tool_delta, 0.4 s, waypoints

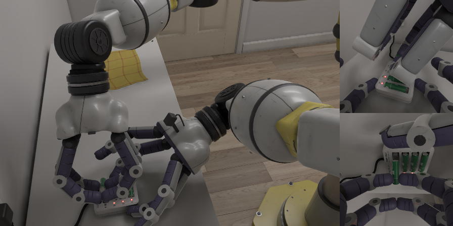R -160 617 389, 5 86 -50, 98 4 18, 8, tips 29 -18 210, 29 16 210, -29 11 210, -29 -11 210. L -124 638 433, -83 36 -43, -46 0 89, 200, tips 29 93 234, 29 -132 226, -29 -56 237, -29 57 237. Camera 1526, -1 68 73, 100 2 0

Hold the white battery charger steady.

R506501514500500500492t500502499i500495498m500495497r500505498 L500499500499499501502t500501500i500497499m500513498r500486498
